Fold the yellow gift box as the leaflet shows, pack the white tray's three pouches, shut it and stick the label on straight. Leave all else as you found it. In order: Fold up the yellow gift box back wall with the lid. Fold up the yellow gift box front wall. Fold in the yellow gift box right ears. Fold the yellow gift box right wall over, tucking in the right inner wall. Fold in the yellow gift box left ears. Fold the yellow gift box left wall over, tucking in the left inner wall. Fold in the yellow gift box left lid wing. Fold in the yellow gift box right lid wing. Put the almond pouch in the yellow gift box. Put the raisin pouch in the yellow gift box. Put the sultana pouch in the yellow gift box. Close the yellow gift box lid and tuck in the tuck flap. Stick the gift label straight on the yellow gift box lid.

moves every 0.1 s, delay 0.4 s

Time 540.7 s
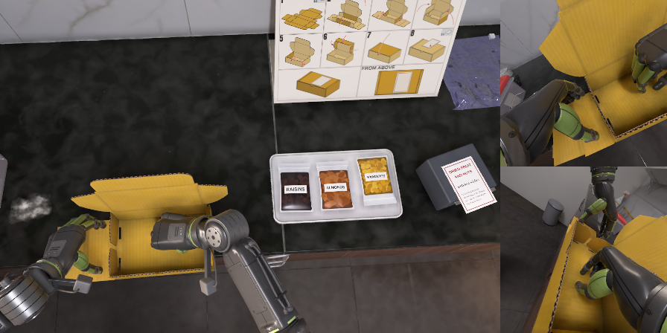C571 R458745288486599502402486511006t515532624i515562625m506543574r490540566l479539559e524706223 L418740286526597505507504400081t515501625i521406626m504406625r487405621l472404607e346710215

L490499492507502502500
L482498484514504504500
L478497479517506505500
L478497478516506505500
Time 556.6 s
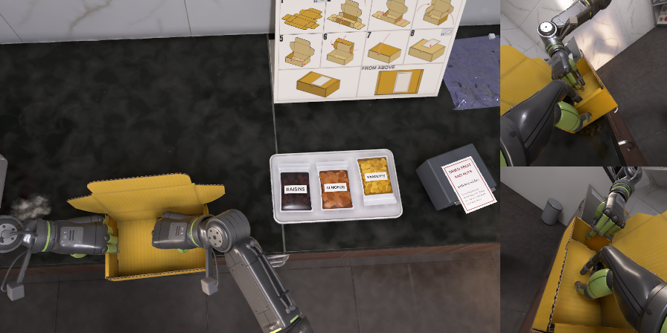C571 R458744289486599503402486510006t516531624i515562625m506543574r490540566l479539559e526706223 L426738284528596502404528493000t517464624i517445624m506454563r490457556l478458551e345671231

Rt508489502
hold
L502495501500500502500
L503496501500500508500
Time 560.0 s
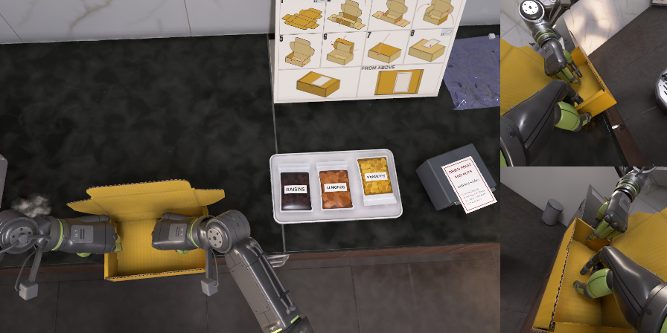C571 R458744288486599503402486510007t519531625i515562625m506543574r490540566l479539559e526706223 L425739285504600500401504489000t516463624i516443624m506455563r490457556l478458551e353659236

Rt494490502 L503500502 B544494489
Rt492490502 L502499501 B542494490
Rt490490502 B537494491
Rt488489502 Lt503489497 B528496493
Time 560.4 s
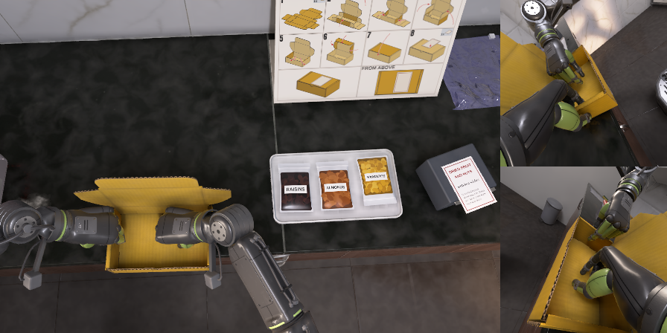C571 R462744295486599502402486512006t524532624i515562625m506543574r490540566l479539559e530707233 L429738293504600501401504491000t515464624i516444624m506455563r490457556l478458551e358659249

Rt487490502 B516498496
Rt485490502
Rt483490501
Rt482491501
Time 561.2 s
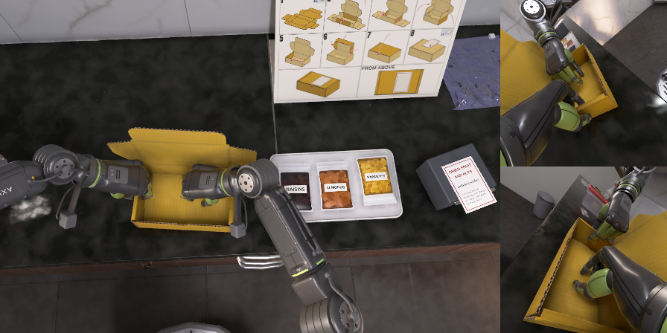C571 R472744314486599502402486516006t518532624i515562625m506543574r490540566l479539559e537707247 L439738313504600501400504494000t515464624i516445624m506455563r490457556l478458551e364658269

hold
Rt491491500
Rt492491501
R500503497500501500500 L501499499500501500500t502495499i501505498
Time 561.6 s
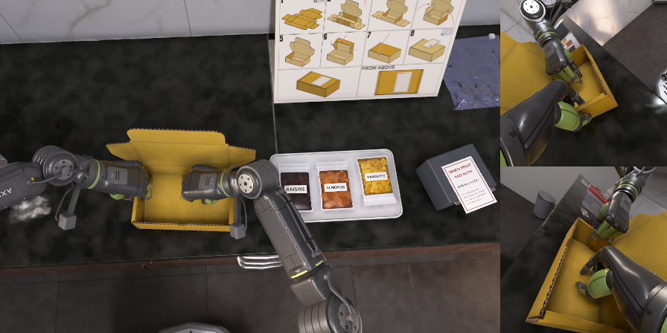C571 R472744314486599502402486516006t513531624i515562625m506543574r490540566l479539559e537706247 L439739314504600500400504494000t515465624i516445624m506455563r490457556l478458551e365659269

R498509493500504500500t493491501 L500499499500502501500t500499500i500500501
R498513492500504500500t495493501 L500499499500503502500t500502500i500498500
Rt498495501 L500499499500504502500t500504500i499496500
R501513496t502495501 L500500499500504502500t500509500i499491500m500500502r500501502l500501501
Rt505495502 L499501500500504502500i499489501m500503504r500503503l501503503
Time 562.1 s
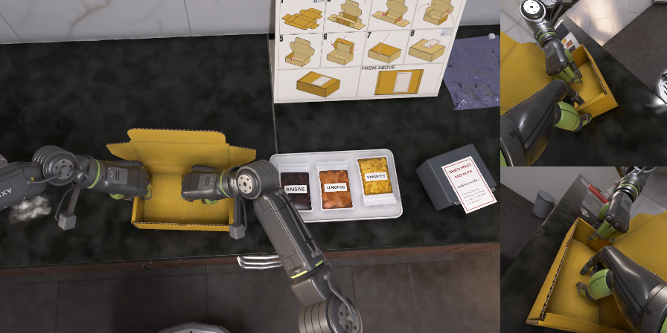C571 R471744314486599503403486518009t509529624i515562625m506543574r490540566l479539559e538707246 L439739314503600500400503496001t516465625i517444624m506455563r490457556l478458551e365659269

Rt507496502 L499492500t500506500i499492501m500500505r500502506l500501504
Rt509496502 L500477499500501501500m500502506r500501504l501501503
Rt510497501 L500466499m500500507l501500506
Rt511497501 L500464499r500500502
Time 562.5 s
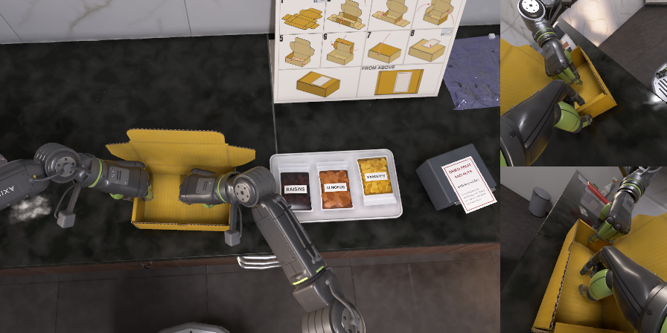C571 R471744313487599504403486520009t506529624i515562625m506543574r490540566l479539559e538708245 L439738313500600500400500502012t515473625i516435625m507456564r490459557l478459552e366659270

Rt512498501 L492471502501498497500t500504500i500496500
R500512495498500501500t513498502 L479483506503495491500m500499502r500500502
Rt514498502 L470492508504494487500r500500502
Rt514497502 L467496509505493486500r500500502
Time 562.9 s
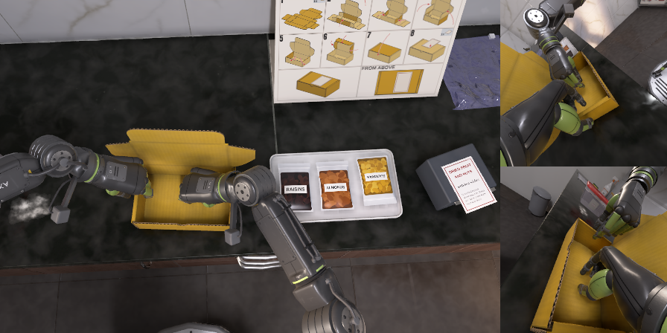C571 R471745313487599504403487520008t508530624i515562625m506543574r490540566l479539559e538708246 L439726313500600500400500503016t515475625i515432625m507457572r490460562l479461558e365652268

Rt515497502 L467496510505492486500r500500502
Rt516498501 L468495509505492486500
Rt516498501 L469495509505493487500
Rt516498501 L469496509505493487500l500501500
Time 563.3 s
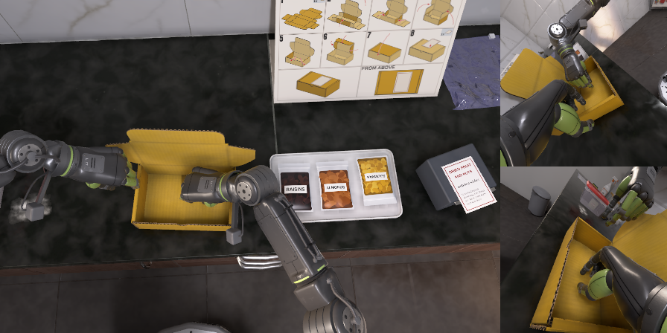C571 R472745314487599505403486520007t510531624i515562625m506543574r490540566l479539559e539708245 L428721317516599507401516494022t515479625i515428625m507456574r490460564l479460559e352656260

Rt516498501 L474497511505493487500
L482497515505493489500
L498497522506495492500
L516498530506497495500
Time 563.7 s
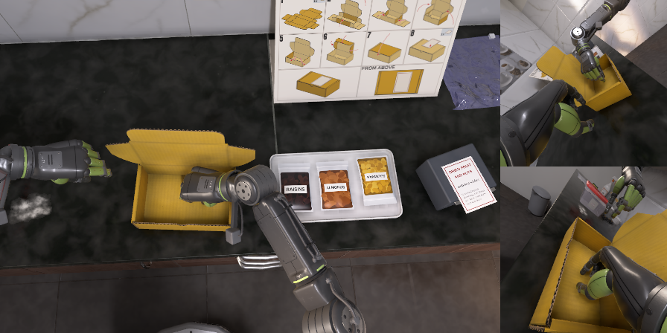C571 R472745314487599505403486520006t514532624i515562625m506543574r490540566l479539559e539708245 L416719321532594516407534486022t515479625i515428625m507456574r490460566l479460559e341665250

Rt510495501 L521500526505499498500
Rt509495501 L512500512
Rt507494501
Rt506493501
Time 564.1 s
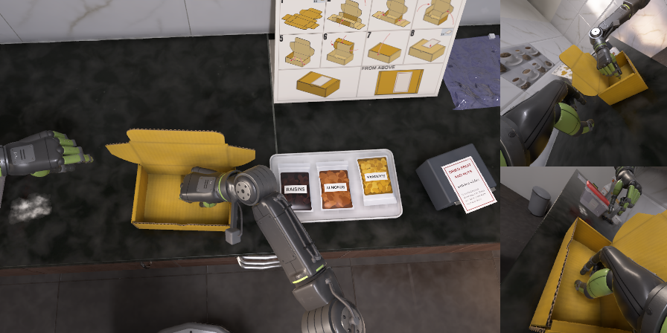C571 R471745313487599504403486520004t518534624i515562625m506543574r490540566l479539559e538708245 L412718330543586527414548482022t515479625i515428625m507456574r490460566l479461559e342671252

Rt505492502
hold
Rt505493502
L502498499
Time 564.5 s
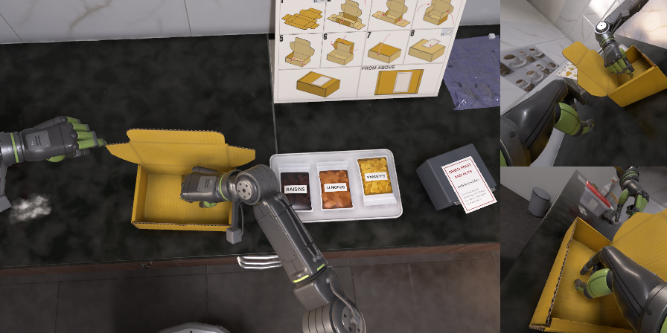C571 R471745314487599504403486520004t518534624i515562625m506543574r490540566l479539559e538708245 L416718336544585530415550483022t515479625i515428625m507456574r490460566l479461559e344671254

Rt504492502 L502498498
hold
Rt504492502
Rt503492502 L501499500
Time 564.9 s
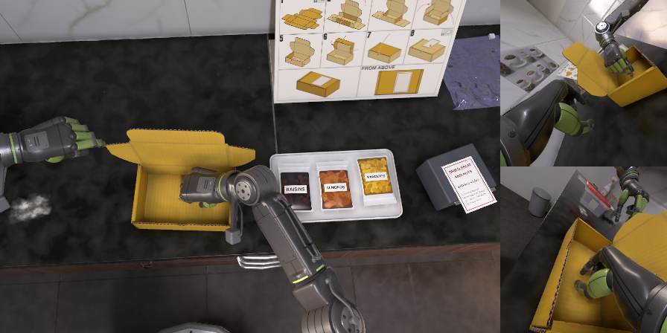C571 R471745313486599504403486520005t518533624i515562625m506543574r490540566l479539559e538708245 L416718335544585530415550483022t515479625i515428625m507456574r490460566l479461559e344671254

Rt503491502 L504499500
L517499498500503502500
Rt503491502 L529498496499504503500
Rt503491502 L524498490499498501500
Rt503493502 L513499482499490499500
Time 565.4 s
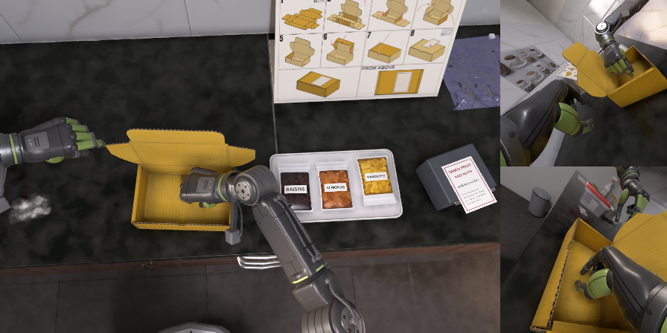C571 R471745313486599504403486520005t517533624i515562625m506543574r490540566l479539559e538708245 L416718335544585530415550483022t515479625i515428625m507456574r490460566l479461559e344671254

Rt497496502 L505498478499486498500i500497500
Rt496496502 L506498478499485498500i500496500
Rt496497501 L508498481499485497500i500496500
Rt495497501 L510498483498484495500i500496500
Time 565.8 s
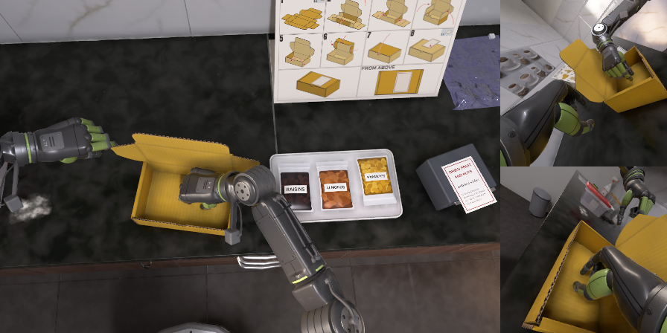C571 R471745313487599503403486520009t521529624i515562625m506543574r490540566l479539559e538708245 L424718332541586530415548479020t515479625i515430625m507456574r490460566l479461559e344669254

Rt494498501 L511499485498484495500
L511499485499484495500
Rt493498501 L513499487500484495500
R500513498t492498500 L514500489501484494500
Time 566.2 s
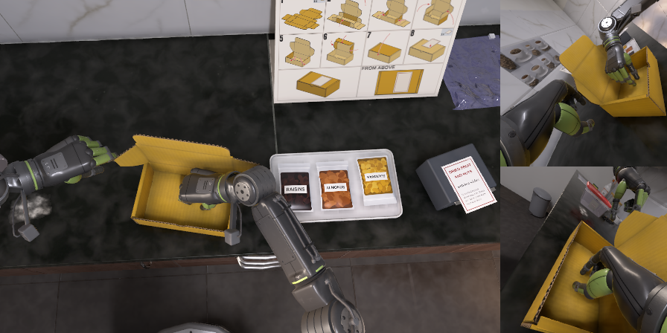C571 R471744312487599503403486520008t519530625i515562625m506543574r490540566l479539559e538708246 L426717325538585537423551462022t515479625i515428625m507456574r490460566l479461559e339665248

Rt492498500 L515501491501485493500i501499501
Rt491498499 L516501491502485493500
Rt491499499 L517501494504486494500i501500501
L517502497506487494500
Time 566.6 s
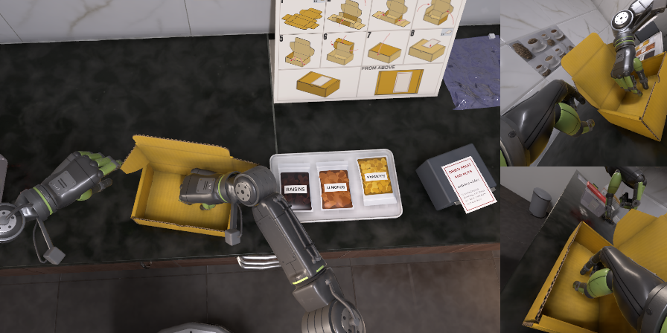C571 R471744312487599503403487520007t519530626i515562625m506543574r490540566l479539559e538708246 L431717319535582545439557444023t515479625i515426625m507456574r490460566l479461559e340661249

Rt491500500 L518502499507487494500i500501500
Rt491500500 L518502499508488494500
L516502502508491495500i500501499
Rt490501499 L514503505508493496500
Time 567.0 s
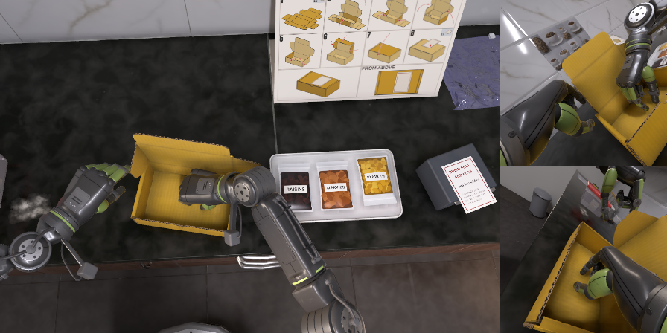C571 R471744312487599502403487520008t517530625i515562625m506543574r490540566l479539559e538708245 L438717317532575558461566435023t515479625i515426626m507456574r490460566l479461559e345667255

L513503506509494496500
L513503507509495497500
Rt491500500 L513503512508496497500e521512511
Rt491500500 L513503518506497498500e522508511
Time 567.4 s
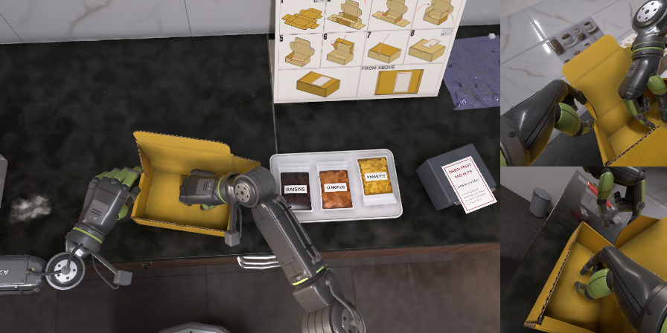C571 R471744312487599502403487520007t516530625i515562625m506543574r490540566l479539559e538708245 L444718318528565570476576439022t515479625i515428625m507456574r490460566l479461559e354675263

L510503519503499499500
L505502516
Rt498494502 L501500509i500499501
Rt500493502 L500499503
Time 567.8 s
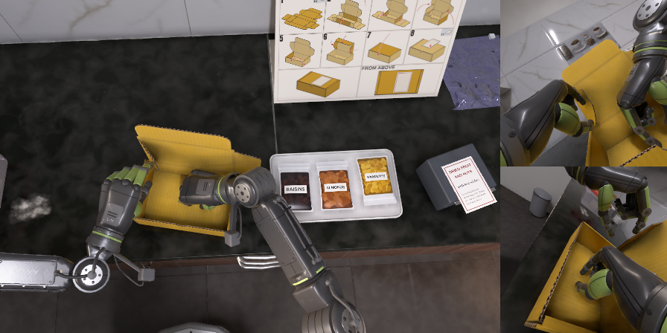C571 R471745312487599503403487520005t514533624i515562625m506543574r490540566l479539559e538708245 L448718322526556579483583447022t515479625i515428625m507456574r490460566l479461559e363681267

Rt501492502
Rt502491502 L500500502i500498500
Rt503490502
Rt504489503 Li500497500
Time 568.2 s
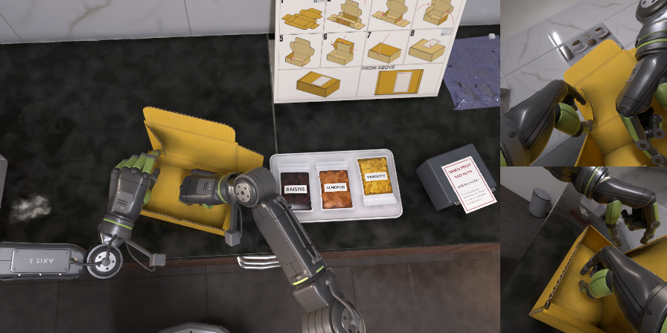C571 R471745312486599503403486520001t509537623i515562625m506543574r490540566l479539559e538708245 L450719327526555580483584448022t515479625i515428625m507456574r490460566l479461559e365681268

Rt505489503
Rt505488503 L501499501
Rt506488503 Li499498500
Rt507487503 L499499497
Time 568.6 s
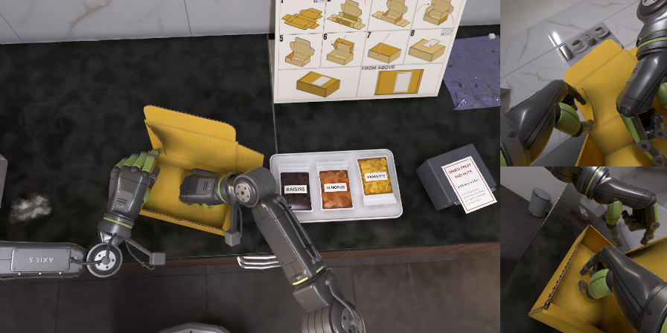C571 R471745313486599504403486520002t510536623i515562625m506543574r490540566l479539559e538708245 L450719328526555580483584448022t515479625i515428625m507456574r490460566l479461559e365681268

Rt507487503 L490497481496501502500
Rt508486503 L480496464491502503500e471486486
Rt508486503 L474493460487502505500e466478482
Rt509486503 L473493464484503506500e466475478
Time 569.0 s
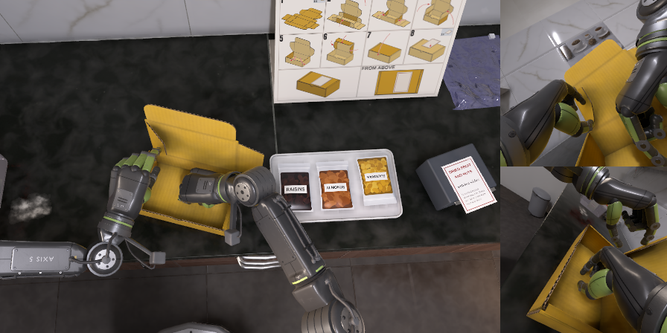C571 R471745313486599504403486520003t512535623i515562625m506543574r490540566l479539559e538708245 L450719328526555579483584448022t515479625i515428625m507456574r490460566l479461559e365681268

Rt509486503 L474493467482503507500i500501500e466474475
Rt510485503 L476493470483503506500e470476474
Rt510485503 L485495480490502504500
Rt511485503
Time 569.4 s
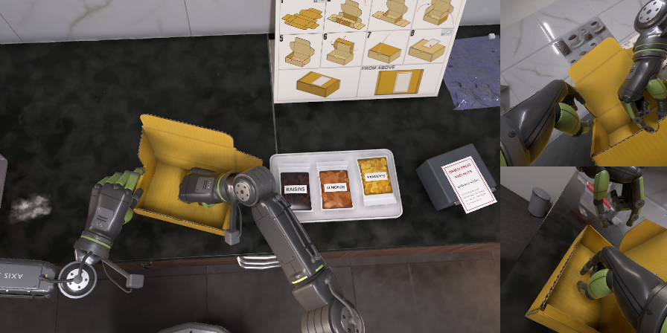C571 R471745313486599504403486520004t512534623i515562625m506543574r490540566l479539559e538708245 L439717310524572565475569432023t515479625i515426625m507456574r490460566l479461559e351673260

L501500499
Rt511485503 L502500500499500500500
Rt511485503 L501499499
hold
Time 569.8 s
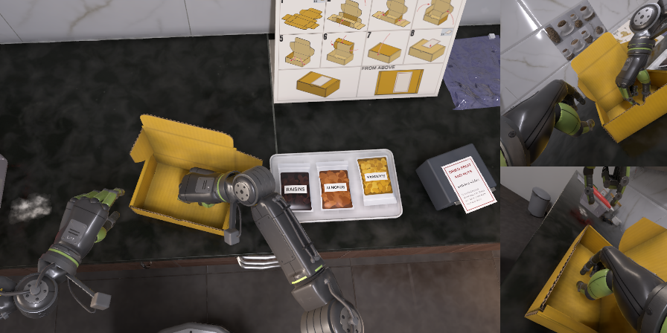C571 R470745313486599504403486520005t513533623i515562625m506543574r490540566l479539559e538708245 L433716303522581555470559425022t515479625i515427625m507456574r490460566l479461559e343667253

hold
hold
R503502494t510472501i500512500
R502493494t510456498i500524500
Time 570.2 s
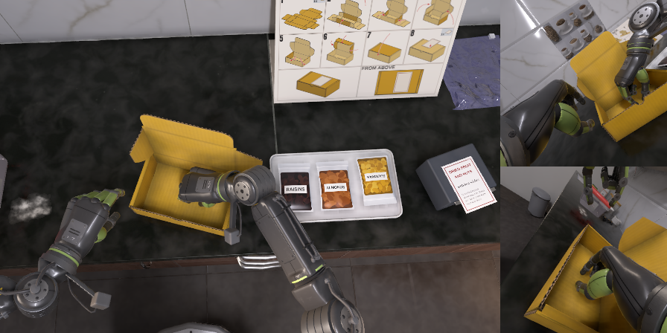C571 R471745313486599504403486520006t516532624i515562625m506543574r490540566l479539559e538708245 L433716303522581554470558425022t515479625i515427625m507456574r490460566l479461559e343667253

R500492496499501499500t506455495i500523500
R498494496500501498500t498476495
R496496495500500497500t493506500
R496497496499500497500t492518503
R495498496499500497500t494517503i500501500
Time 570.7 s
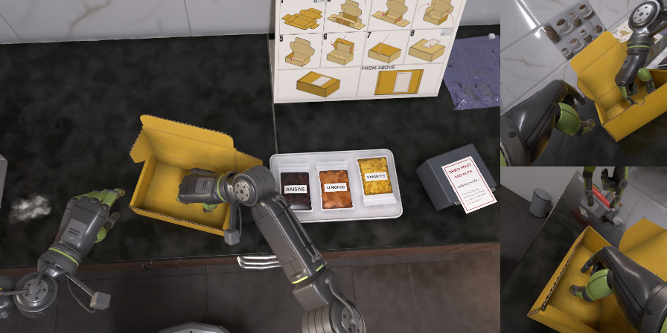C571 R471743312487599503403487520045t525501625i515579626m506544574r490540566l479539559e539707246 L433716303522581554470558425022t515479625i515427625m507456574r490460566l479461559e343667253

R496498497500501497500t496509501
R496498497500501497500
R496498496499500497500
R496499495499500497500
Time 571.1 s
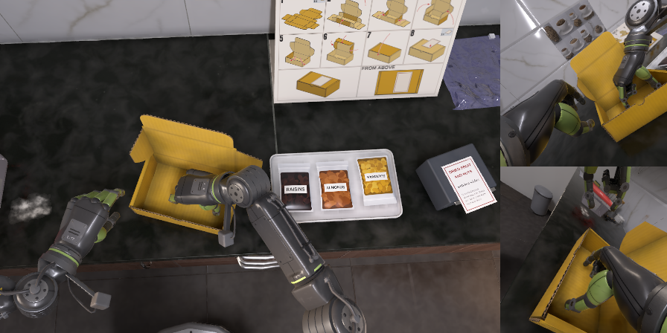C571 R469742311491600501403491521050t518500624i515587625m506544574r490540566l479539559e538706247 L433716303522581554470559425022t515479625i515427625m507456574r490460566l479461559e343667253

R496499496500501497500
R496498496500500497500
R497499496499500497500
R498504497
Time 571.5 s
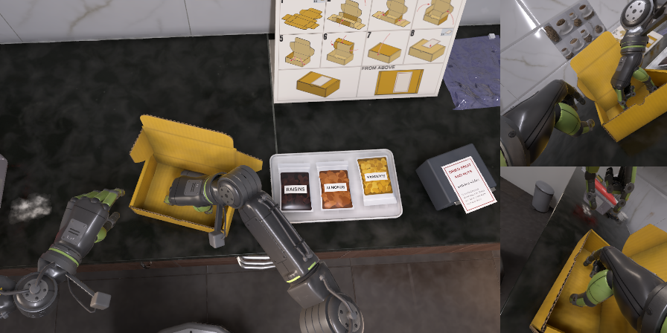C571 R467742309497600501402497522045t515505625i515587625m506544574r490540566l479539559e537705248 L433716303522581554470559425022t515479625i515427625m507456574r490460566l479461559e343667253

R500510499
R501512499
R501511499
R501508499
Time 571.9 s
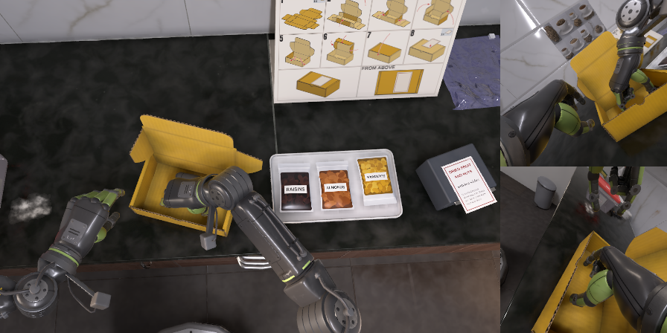C571 R465743308501600500403501522045t515505625i515587625m506544574r490540566l479539559e536705249 L433716303522581554470559425022t515479625i515427625m507456574r490460566l479461559e343667253

Rt500503500i500497500
Rt500508500i500493500m500500497r500500497l500500498
hold
Rt500507500i500495500m500500497r500500497l501500497
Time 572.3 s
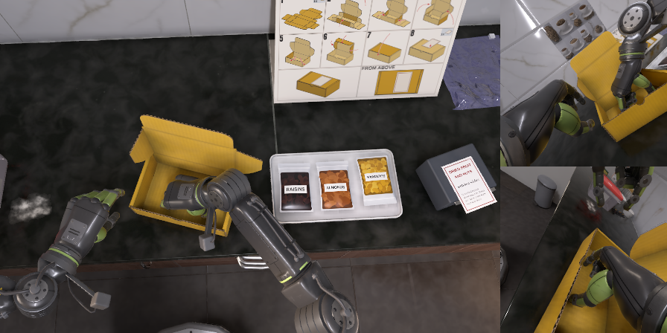C571 R465745309500600500403500522046t515504625i515587625m506544574r490540566l479539559e535706248 L433716303522581554470559425022t515479625i515427625m507456574r490460566l479461559e343667253

Rt500506500i500497500m500500497r500500497
Rt500504500i500498500m500500497l500501498
R503507497500497499500i500499500
R504507497500494499500t500503500m500500501r500501500l500501500
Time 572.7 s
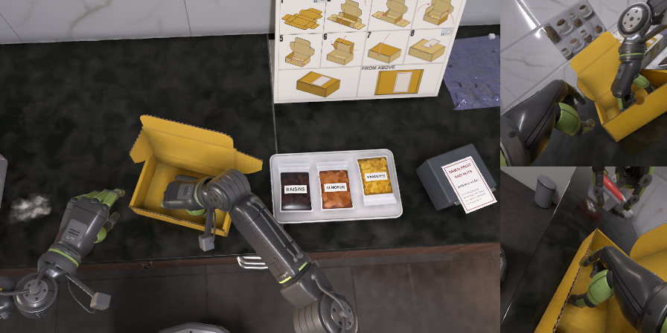C571 R465745309500600500402500522045t515505624i515586625m506544571r490540563l479539557e535706248 L433716303522581554470559425022t515479625i515427625m507456574r490460566l479461559e343667253

R505507496500492500500r500500501l500500501
R505507496500491500500i501499500m500500502r500500502l500499502
R506507496499491500500m500500502
R506507496499492500500
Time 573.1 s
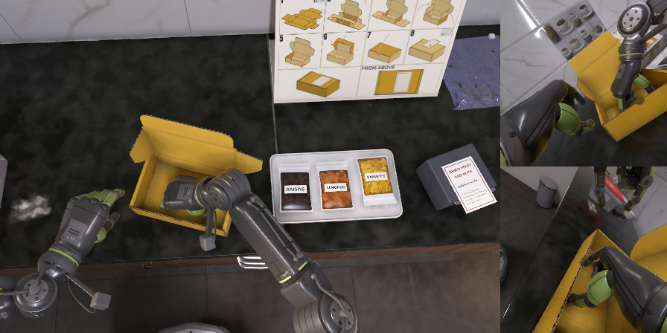C571 R465745309501600500402500518044t517506624i514587625m506544569r490541561l479540555e534706248 L433716303522581554470559425022t515479625i515427625m507456574r490460566l479461559e343667253

R506507497500492500500i501499501m500500502r500500501l501500501
R506507497500491500500
R506507497500491500500r500500501
R506507497500491500500l500500501
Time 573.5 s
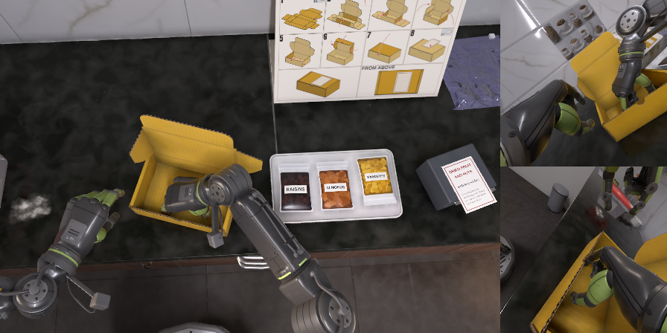C571 R467745307501600500400501505041t518510624i514587625m506544571r490540563l478539557e534705249 L433716303522581554470559425022t515479625i515427625m507456574r490460566l479461559e343667253

R506507497499491500500t496496500
R506507498499492500500
hold
R505507498
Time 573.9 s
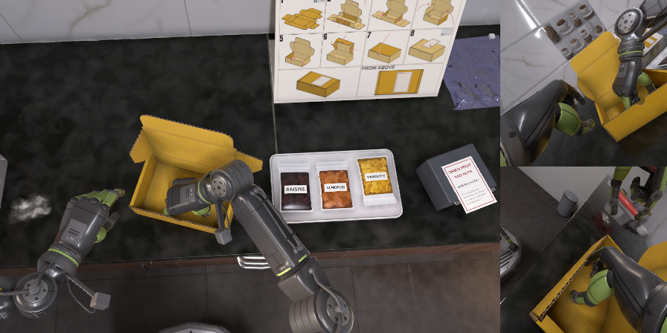C571 R467745307501600501400501494040t519512624i514589625m506544572r490540564l479539558e532704250 L433716303522581554470559425022t515479625i515427625m507456574r490460566l479461559e343667253

hold
hold
R501504496499498506500
R498500495499498511500
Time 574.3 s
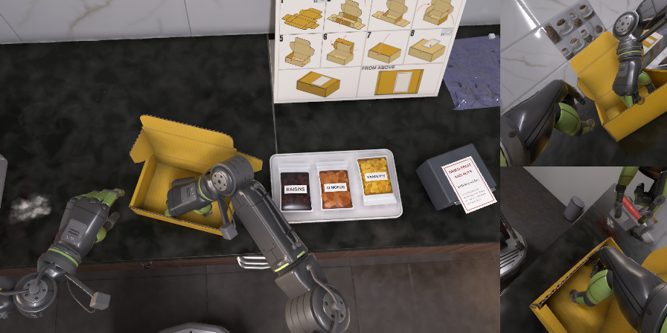C571 R468745307500600500401500488039t519512624i514589625m506544572r490540564l479539558e531703251 L433716303522581554470559425022t515479625i515427625m507456574r490460566l479461559e343667253

R498501494499494509500
R500502494499490505500r500500501
R501503494500488502500
R502504494500488501500
R502504494500487501500
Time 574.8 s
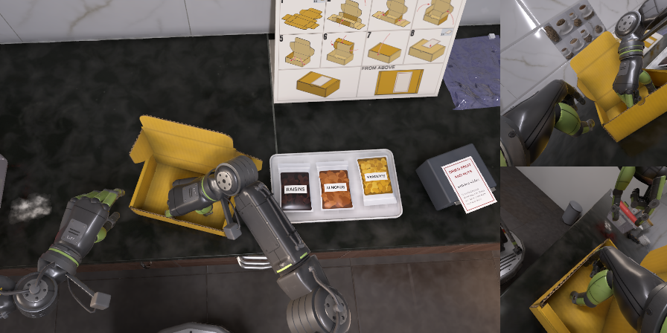C571 R467744306491600498402491484042t517508624i514586626m506544572r490540564l479539558e532705250 L433716303522581554470558425022t515479625i515427625m507456574r490460566l479461559e343667253

R503504495500487501500
R504504495500488501500
R503504494500488502500
R503504494501487502500
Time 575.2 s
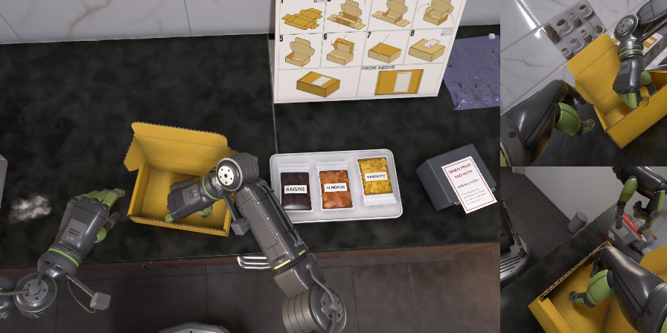C571 R467744304491600496406490468041t519509624i514586626m506544572r490540565l479539559e528703252 L433716303522581554470559425022t515479625i515427625m507456574r490460566l479461559e343667253

R503504495501488501500
R503504496500492501500
hold
R502504498
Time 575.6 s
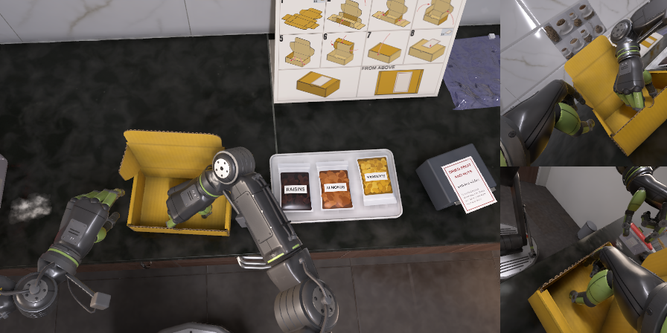C571 R467744302491599495411490455039t520510624i514586626m506544572r490540565l479539559e525701254 L433716303522581554470559425022t515479625i515427625m507456574r490460566l479461559e343667253

hold
L500499499500501500500
R501507498502499498500 L493500500500506500500
R501510497504499495500 L486500502500511500500
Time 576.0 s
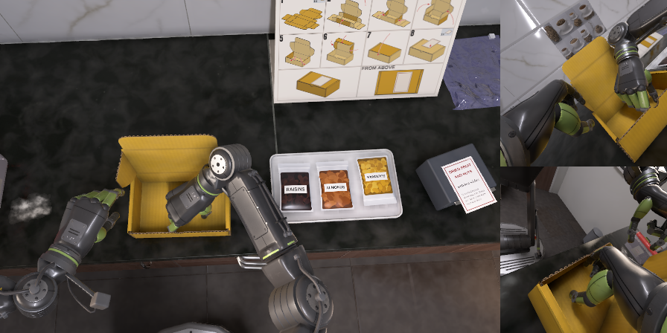C571 R468744302492599494415490448039t519511624i514586626m506544572r490540565l479539559e523700255 L433716303522581554470559425022t515479625i515427625m507456574r490460566l479461559e343667253

R500512497504499494500e502500500 L482501502500514500500
R500513497504499494500 L483502504501514501500
R501513497 L495502516502510503500
L509501526503505504500
L516500519503498501500e514500522
